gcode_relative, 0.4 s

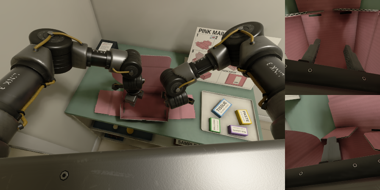R 480 -166 88, 57 -7 -82, -81 11 -58, 0. L 459 15 81, 12 0 -99, 91 -40 11, 56. Base. Camera 115 -4 728, 49 -3 -87, -6 -100 0

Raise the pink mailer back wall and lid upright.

T2 G91 G1 X-2.8 Y18.5 Z22.7 A5.1 B-6.3 C-24.9 S55.8
